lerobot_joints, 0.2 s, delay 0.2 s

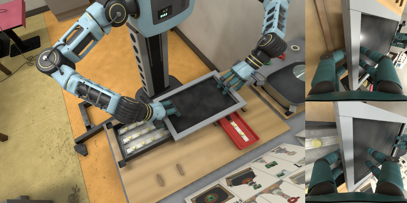R joints 10 77 -23 112 108 -61 -65, 417 -250 837, 12 63 -77, 13 76 64, 48, tips 19 -32 131, 19 32 131, -19 32 131, -19 -32 131. L joints 74 37 -89 93 -69 55 -57, 461 2 841, -12 -65 -75, -13 -74 66, 12, tips 19 14 128, 19 -14 129, -19 -15 129, -19 13 127. Torso joints 633. Base. Camera 655 -426 1423, -49 23 -84, 57 82 -10
{"right_j1.pos": 9.7, "right_j2.pos": 76.5, "right_j3.pos": -23.2, "right_j4.pos": 111.9, "right_j5.pos": 108.2, "right_j6.pos": -61.1, "right_j7.pos": -65.0, "right_grip.pos": 43, "right_thumb_x.pos": 18.6, "right_thumb_y.pos": -32.0, "right_thumb_z.pos": 131.3, "right_index_x.pos": 18.6, "right_index_y.pos": 31.8, "right_index_z.pos": 131.2, "right_middle_x.pos": -18.6, "right_middle_y.pos": 32.3, "right_middle_z.pos": 130.9, "right_ring_x.pos": -18.6, "right_ring_y.pos": -32.5, "right_ring_z.pos": 131.4, "left_j1.pos": 74.1, "left_j2.pos": 37.4, "left_j3.pos": -89.2, "left_j4.pos": 92.8, "left_j5.pos": -68.9, "left_j6.pos": 54.8, "left_j7.pos": -57.4, "left_grip.pos": 11, "left_thumb_x.pos": 18.6, "left_thumb_y.pos": 14.3, "left_thumb_z.pos": 128.3, "left_index_x.pos": 18.6, "left_index_y.pos": -14.3, "left_index_z.pos": 128.9, "left_middle_x.pos": -18.6, "left_middle_y.pos": -14.5, "left_middle_z.pos": 128.6, "left_ring_x.pos": -18.6, "left_ring_y.pos": 13.4, "left_ring_z.pos": 127.4, "t1.pos": 633.1, "forward.pos": 0.0, "left.pos": 0.0, "turn_left.pos": 0.0}

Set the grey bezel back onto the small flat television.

{"right_j1.pos": 8.5, "right_j2.pos": 78.2, "right_j3.pos": -22.3, "right_j4.pos": 111.7, "right_j5.pos": 110.1, "right_j6.pos": -60.8, "right_j7.pos": -66.4, "right_grip.pos": 2, "right_thumb_x.pos": 18.6, "right_thumb_y.pos": -12.3, "right_thumb_z.pos": 125.9, "right_index_x.pos": 18.6, "right_index_y.pos": 3.5, "right_index_z.pos": 122.6, "right_middle_x.pos": -18.6, "right_middle_y.pos": 4.2, "right_middle_z.pos": 122.6, "right_ring_x.pos": -18.6, "right_ring_y.pos": -4.1, "right_ring_z.pos": 122.9, "left_j1.pos": 75.0, "left_j2.pos": 37.1, "left_j3.pos": -90.0, "left_j4.pos": 93.3, "left_j5.pos": -70.4, "left_j6.pos": 54.9, "left_j7.pos": -55.8, "left_grip.pos": 0, "left_thumb_x.pos": 18.6, "left_thumb_y.pos": 9.0, "left_thumb_z.pos": 126.9, "left_index_x.pos": 18.6, "left_index_y.pos": 4.1, "left_index_z.pos": 118.5, "left_middle_x.pos": -18.6, "left_middle_y.pos": 4.4, "left_middle_z.pos": 117.1, "left_ring_x.pos": -18.6, "left_ring_y.pos": 5.7, "left_ring_z.pos": 126.1, "t1.pos": 633.1, "forward.pos": 0.0, "left.pos": 0.0, "turn_left.pos": 0.0}
